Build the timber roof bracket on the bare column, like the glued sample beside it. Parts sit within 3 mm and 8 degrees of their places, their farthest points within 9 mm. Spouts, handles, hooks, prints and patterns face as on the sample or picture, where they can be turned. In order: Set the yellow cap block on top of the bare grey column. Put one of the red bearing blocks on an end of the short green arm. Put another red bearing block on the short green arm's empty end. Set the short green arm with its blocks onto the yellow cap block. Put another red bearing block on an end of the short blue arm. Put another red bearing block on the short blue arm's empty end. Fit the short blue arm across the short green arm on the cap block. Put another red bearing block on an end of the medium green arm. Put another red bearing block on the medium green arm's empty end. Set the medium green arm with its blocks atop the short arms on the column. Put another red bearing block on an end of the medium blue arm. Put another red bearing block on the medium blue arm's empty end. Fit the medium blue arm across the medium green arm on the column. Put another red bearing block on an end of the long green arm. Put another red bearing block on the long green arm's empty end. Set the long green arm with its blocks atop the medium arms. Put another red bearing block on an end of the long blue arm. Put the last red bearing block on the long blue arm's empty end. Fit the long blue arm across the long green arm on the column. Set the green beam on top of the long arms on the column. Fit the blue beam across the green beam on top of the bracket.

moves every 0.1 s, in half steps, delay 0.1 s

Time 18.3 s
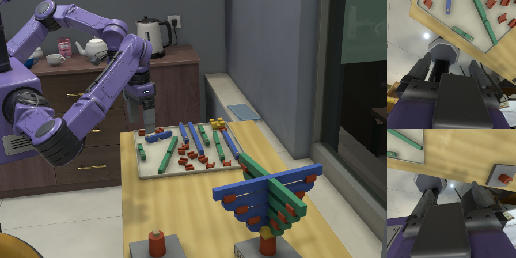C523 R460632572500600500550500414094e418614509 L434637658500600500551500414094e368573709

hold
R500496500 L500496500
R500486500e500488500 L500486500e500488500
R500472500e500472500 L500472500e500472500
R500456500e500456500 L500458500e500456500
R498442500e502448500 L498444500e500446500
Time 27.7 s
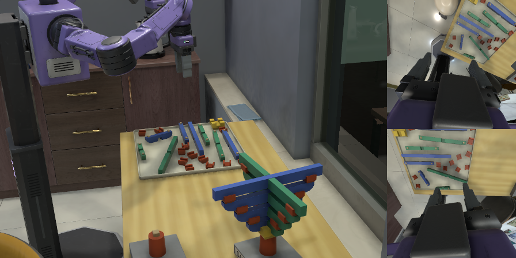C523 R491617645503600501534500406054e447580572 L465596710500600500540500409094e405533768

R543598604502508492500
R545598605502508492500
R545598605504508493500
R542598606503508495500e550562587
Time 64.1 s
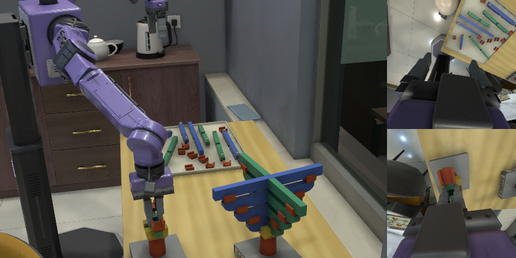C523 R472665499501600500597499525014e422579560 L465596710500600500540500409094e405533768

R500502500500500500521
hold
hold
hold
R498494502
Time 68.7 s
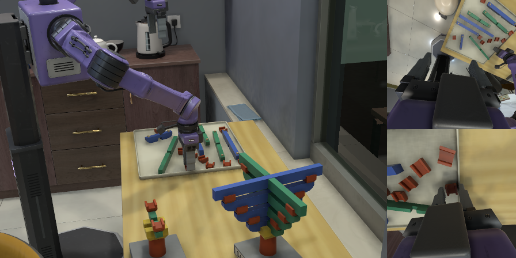C523 R492689618500600500523500403035e442588569 L465596710500600500540500409094e405533768

hold
R500500500500500500465
hold
hold
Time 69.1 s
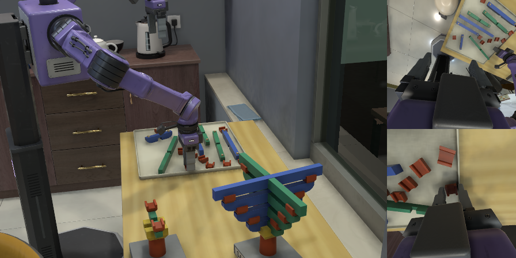C523 R492689618500600500523500403026e442588569 L465596710500600500540500409094e405533768

hold
R500498500
R498484502
R495468507
R482452527500496500500
R467442553500492502500
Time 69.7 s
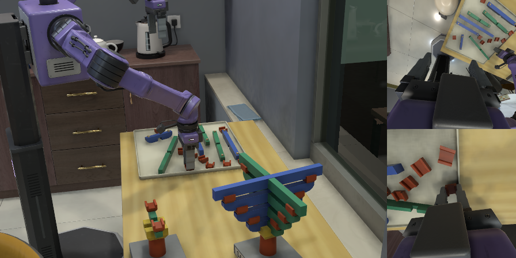C523 R491688618500600500524500403025e441587568 L465596710500600500540500409094e405533768

R450442580500488502500
R435448599500486502500
R429458612500484500500
R424466617500482500500e524540521
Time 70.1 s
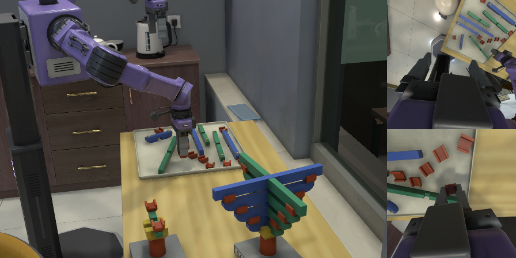C523 R485679628499600500528500404025e441585568 L465596710500600500540500409094e405533768

R423474621500482500500e533556531
R423478621500482500500e539566542
R423484623500482500500e544576556
R423488623500482500500e546582568
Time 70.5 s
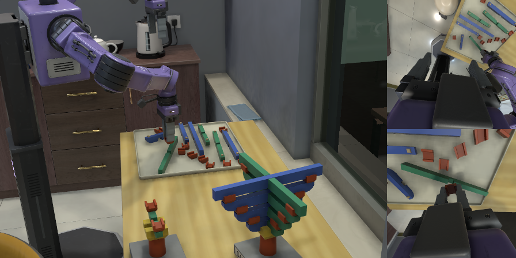C523 R473674647499600500538500407025e446593572 L465596710500600500540500409094e405533768

R420496625500482500500e547586581
R423500621502482500500e545582591
R432508609502484500500e537574589
R444514589502486500500e527562579
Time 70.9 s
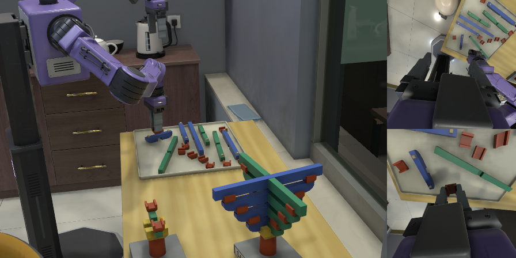C523 R461673667499600499546500411025e453606584 L465596710500600500540500409094e405532768

R459520561500490500500e515546558
R474520538
R486516518
hold
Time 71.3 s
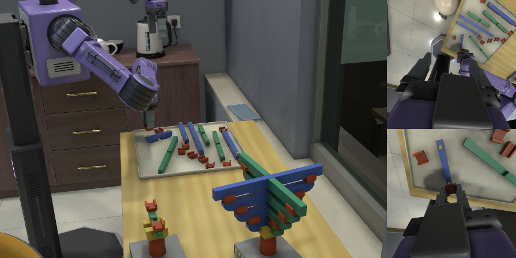C523 R453676678499600499552500415025e457614595 L465596710500600500540500409094e405533768

hold
hold
hold
R502514500
R502528500
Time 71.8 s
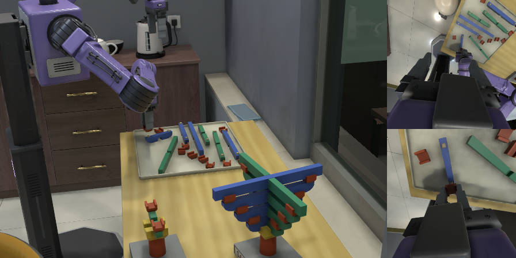C523 R452677679499600499552500415025e457615596 L465596710500600500540500409094e405533768

R500534500
R500530500
R502528500
R502524500
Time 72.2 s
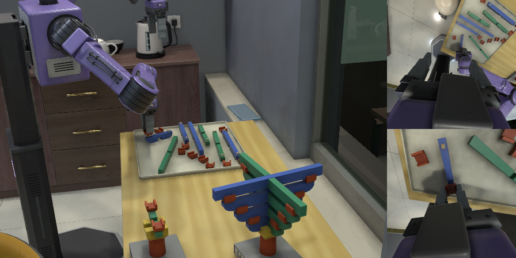C523 R452681679499600499552500415025e456617596 L465596710500600500540500409094e405533768

R502514500e494508499
R502502500e494506499
R502500500
hold
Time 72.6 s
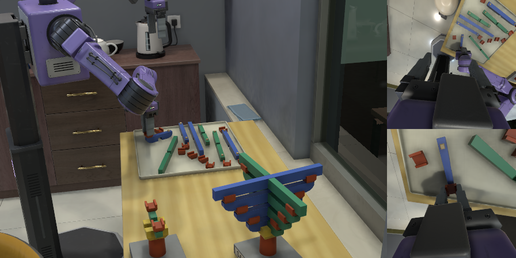C523 R453683679500600500552500415025e455618596 L465596710500600500540500409094e405532768

hold
hold
hold
R500500500500502500510
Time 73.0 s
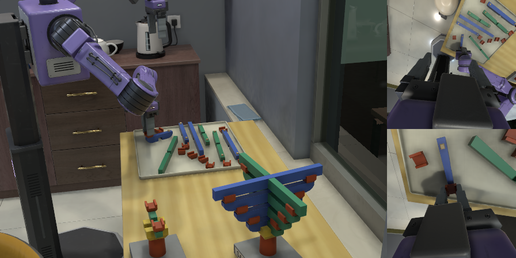C523 R453683680499600500552500415025e455618596 L465596710500600500540500409094e405532768

R500500500500500500509
hold
R500500500500500500500
R503490496500502500500
R510470492500506500500
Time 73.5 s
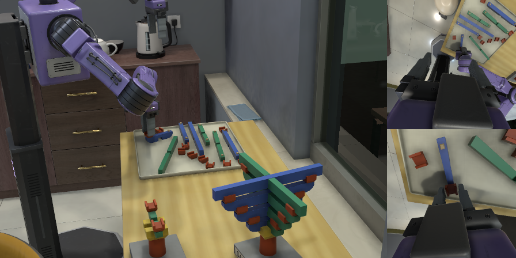C523 R453683680499600500552500415034e455618596 L465596710500600500540500409094e405532768

R529456475500514500500
R554450452500524500500e500452451
R579460430500536500500e489442435
R594476415500542500500e479442431
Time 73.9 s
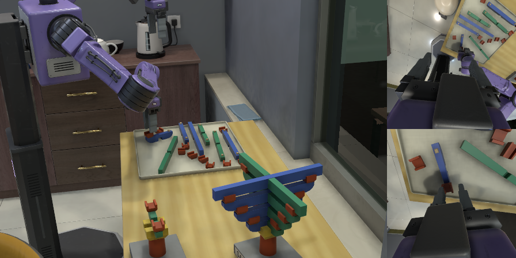C523 R457678676499600500547500412034e456613593 L465596710500600500540500409094e405532768

R602496408500546500500
R604512406500546500500
R596526415500544500500
R582532427500538498500
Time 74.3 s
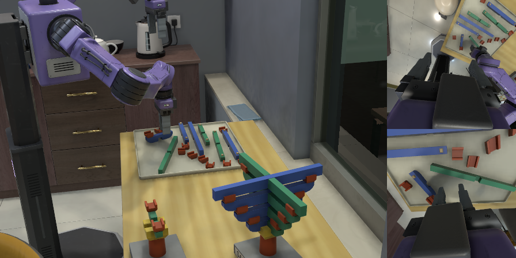C523 R472676663499600500524500403034e453604583 L465596710500600500540500409094e405533768

R560534447500528498500
R538532465498518498500
R520524482
hold
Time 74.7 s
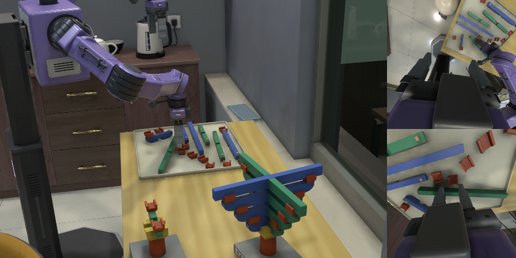C523 R483681653499600500507500400034e451601579 L465596710500600500540500409094e405533768

R502506498
R500502500500500500500
hold
R500500500
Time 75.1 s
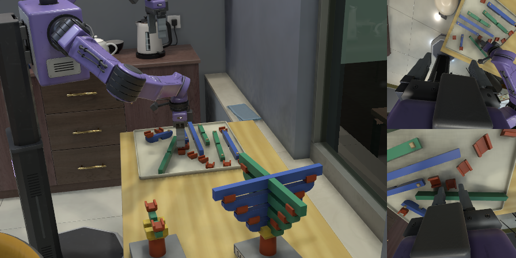C523 R484683652500600500505500400034e451601579 L465596710500600500540500409094e405533768

R500502500500500500495
R500510500e496510501
R502522500
R502528500
R500532500
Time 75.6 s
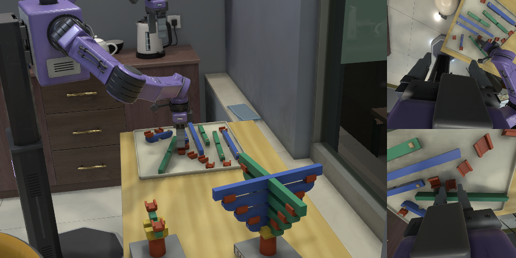C523 R484684652500600500505500400029e450602580 L465596710500600500540500409094e405532768

R500532500
R498532500
R500526500
R500518500
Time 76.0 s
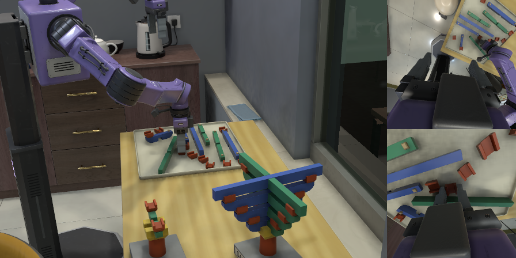C523 R484689652500600500505500400029e450605581 L465596710500600500540500409094e405532768

hold
hold
hold
hold
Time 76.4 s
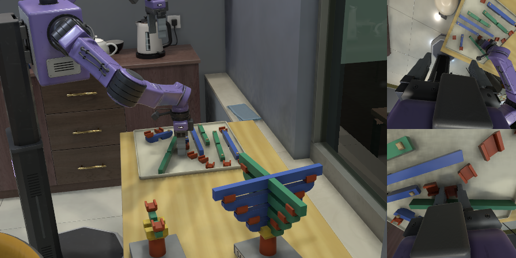C523 R484692652500600500505500400029e451606581 L465596710500600500540500409094e405532768

R500500500500500500471
hold
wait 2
R500492500
R500478500
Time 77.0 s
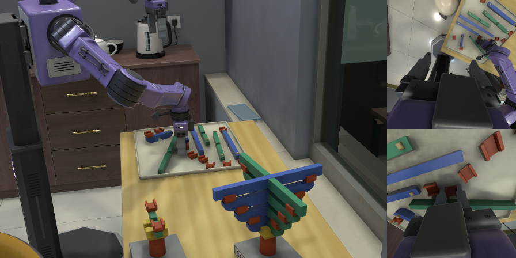C523 R484692652500600500505500400026e451606581 L465596710500600500540500409094e405532768

R496460509500498500500
R491440525500492500500
R482432549500482500500e514502513
R477436577500472500500e522518531
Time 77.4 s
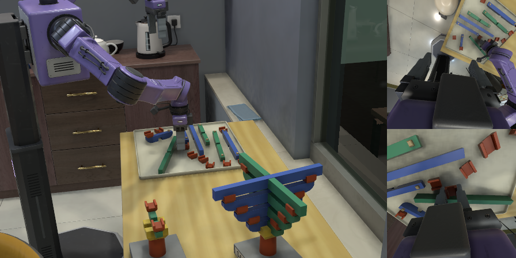C523 R484685654500600500507500400026e451604581 L465596710500600500540500409094e405532768

R468448600500464502500e532534553
R465460613500458502500e539540571
R462474621500456500500e540544585
R461484623500454500500e538546595
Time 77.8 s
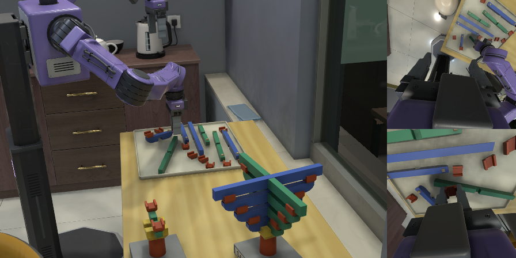C523 R479677669499600500526500404026e455608588 L465596710500600500540500409094e405533768

R463496615502458500500e532542594
R468506600502464500500e522538586
R475514575502472500500
R484518548
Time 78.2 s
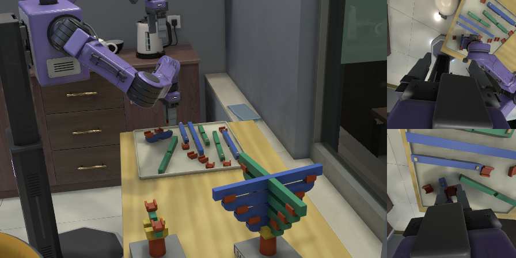C523 R473676686499600500547500412026e461614602 L465596710500600500540500409094e405533768

R491518525500490498500
hold
hold
hold
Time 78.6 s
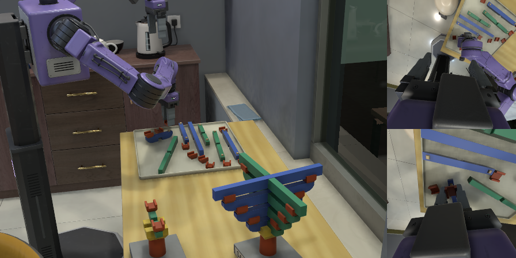C523 R472679691500600500553500415026e461617608 L465596710500600500540500409094e405532768

hold
R500516502500500502500
R498530502
R498536502
R498530500
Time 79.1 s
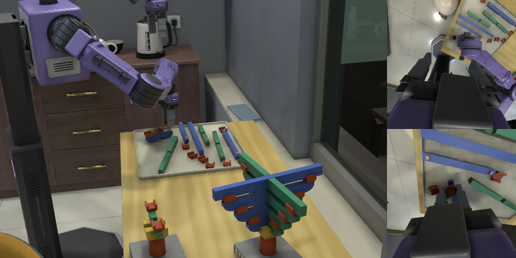C523 R472682691499600500553500415026e461618609 L465596710500600500540500409094e405532768

R500522500e492514500
R498518500
R498516498
R498516498
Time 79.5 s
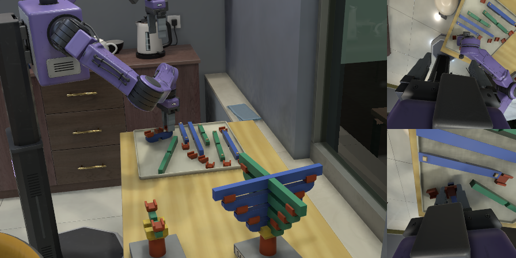C523 R472685691499600500553501415026e460620609 L465596710500600500540500409094e405533768

R496508497
R496502497
hold
hold
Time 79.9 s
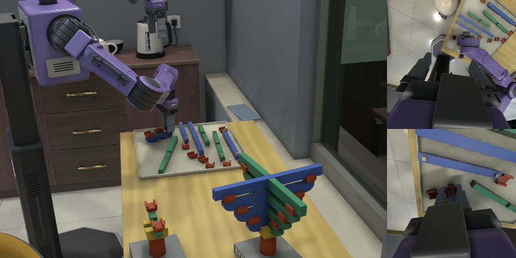C523 R471685691499600500553500415026e460620609 L465596710500600500540500409094e405533768

hold
hold
R498502500500500500510
R500502500500500500508
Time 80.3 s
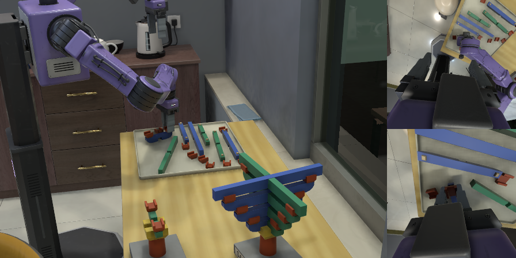C523 R471685691499600500553500415036e460620608 L465596710500600500540500409094e405533768

R500500500
hold
R500490500
R500476500
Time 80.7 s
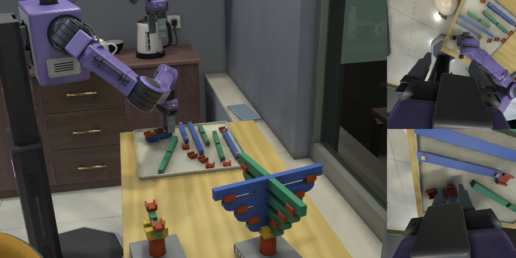C523 R471686691499600500553500415034e460620608 L465596710500600500540500409094e405533768

R491464494
R473456482e500484478
R458464473e494488468
R451482470e488494467
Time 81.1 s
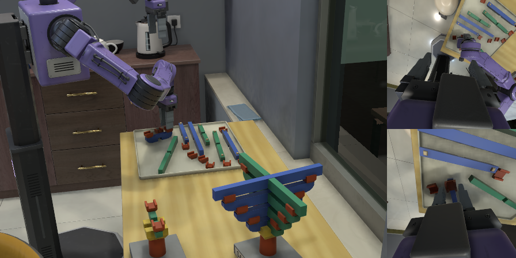C523 R469680690499600500553501415034e461618607 L465596710500600500540500409094e405533768

R456500473
R469510482
R482512488
hold
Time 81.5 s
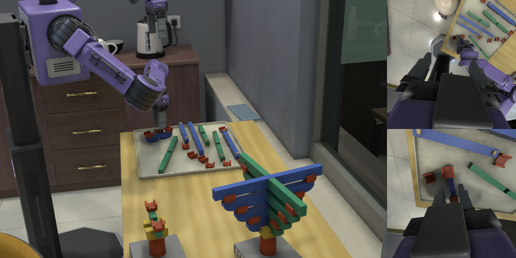C523 R463680685499600500553500415034e459617602 L465596710500600500540500409094e405532768

hold
hold
hold
R500518500500500500489
R500534500
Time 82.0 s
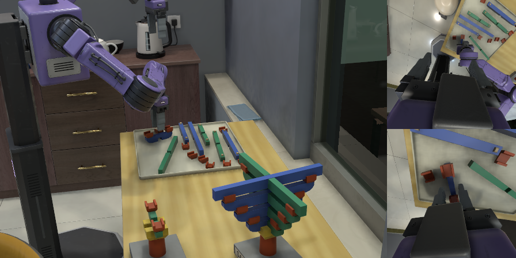C523 R462680685499600500553501415034e459617602 L465596710500600500540500409094e405532768

R498544500
R498540500e489518504
R498530500
R500522500
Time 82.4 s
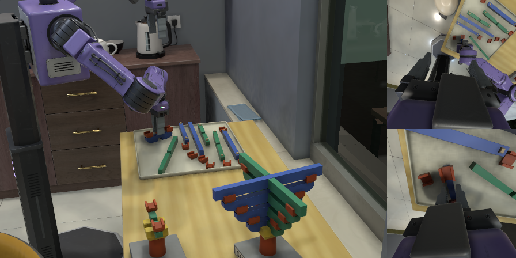C523 R462686685499600500553500415023e458619602 L465596710500600500540500409094e405532768

hold
hold
hold
hold
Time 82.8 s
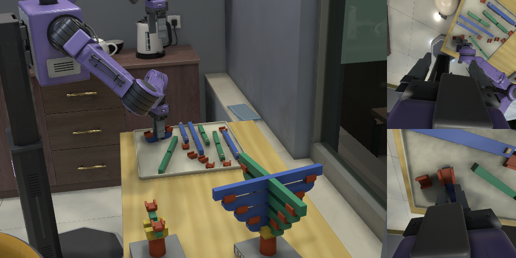C523 R462689685499600500553501415023e457620602 L465596710500600500540500409094e405533768

R500500500500500498477
hold
hold
hold
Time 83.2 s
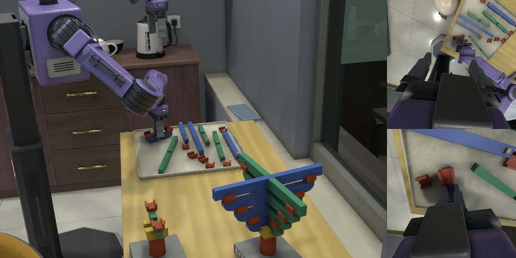C523 R462689685500600500553500415014e457620602 L465596710500600500540500409094e405533768

R500498500
R500486498
R500468492
R504448468
R508436440500502502500e495454442
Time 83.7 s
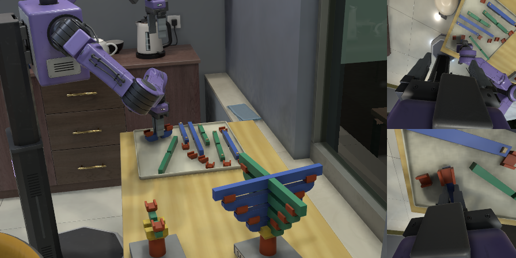C523 R462686684500600500553500415014e457619602 L465596710500600500540500409094e405533768

R512432409500504502500e484436415
R512434386498506502500e470424396
R515440372498506500500
R514444366498506500500
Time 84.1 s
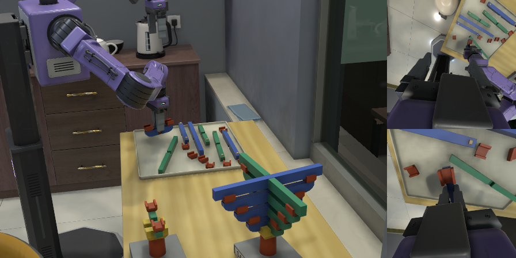C523 R464676670500600500551501414014e455611590 L465596710500600500540500409094e405533768

R515448362500506500500
R513452360500508502500
R514456358500508502500
R514458358498508502500
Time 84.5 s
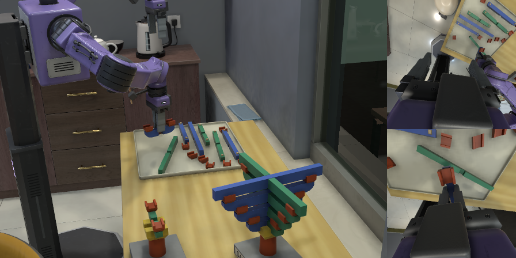C523 R466668649500600500548501412014e446592573 L465596710500600500540500409094e405533768

R514460358498506500500e403364452
R512462358500506500500e398370468
R512464356500506500500
R512464356500508500500
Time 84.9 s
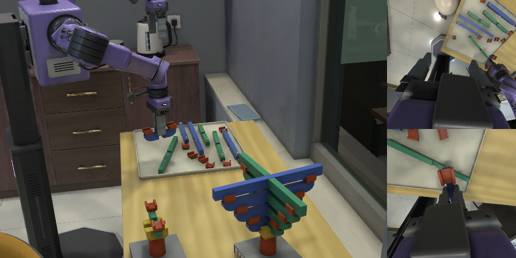C523 R468661626499600500545501411014e431571563 L465596710500600500540500409094e405533768

R512466356498508500500
R510468355498508500500
R508470355498506500500
R508472355500506500500
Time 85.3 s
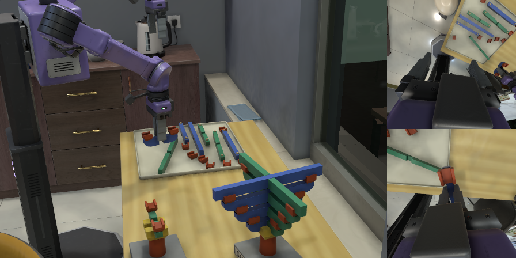C523 R470656603499600500541500409014e415556562 L465596710500600500540500409094e405533768

R506472354500506500500
R507474353500508500500
R507476353
R505478352498508500500
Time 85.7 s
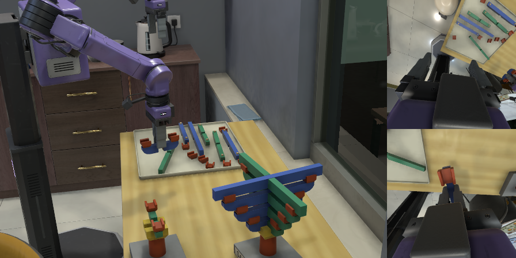C523 R472652577499600500537501407014e403552563 L465596710500600500540500409094e405533768

R504478354498508500500
R502480354
R502482354500506500500
R502486354500506500500
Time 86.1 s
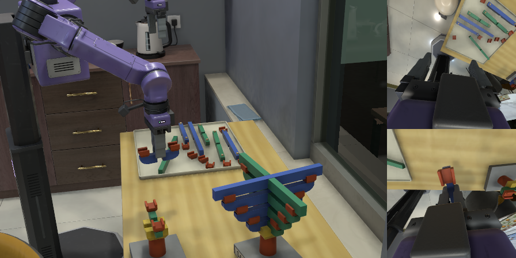C523 R472649557499600500534500406014e400552563 L465596710500600500540500409094e405533768

R502488354500508500500
R501492351498508500500
R499494351498508500500
R499500351498506500500
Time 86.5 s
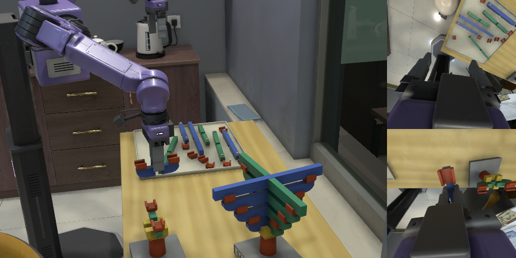C523 R473647533499600501530501405014e401557561 L465596710500600500540500409094e405533768

R499508353498506500500
R500518357498506500500
R500528378498506500500
R499538402
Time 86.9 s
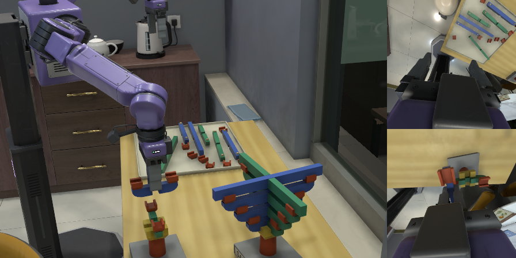C523 R472649510499600501527501404014e409565559 L465596710500600500540500409094e405533768

R500538437496504501500
R501532465
R501520486
hold
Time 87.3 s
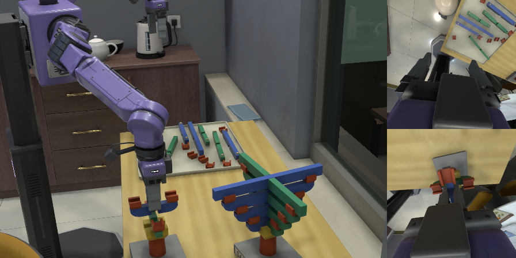C523 R472654499499600500525500403014e420573560 L465596710500600500540500409094e405533768

hold
hold
hold
R500508502500500498500
R500514502501498496500
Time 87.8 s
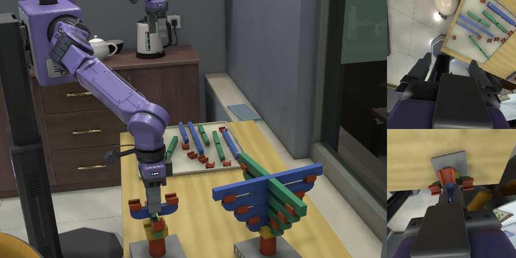C523 R472655499499600500525500403014e421574560 L465596710500600500540500409094e405533768

R500520502
R500520500
R500524500500500498500
R500526500
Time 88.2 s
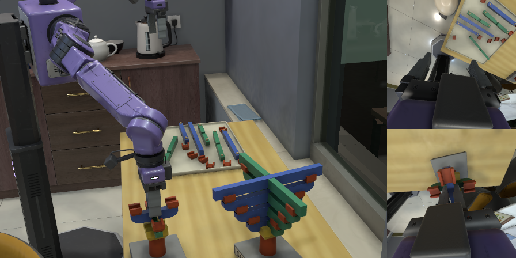C523 R472659499500600500525500403014e421575560 L465596710500600500540500409094e405533768

R502528500
R500530500
R502532498
R502528498
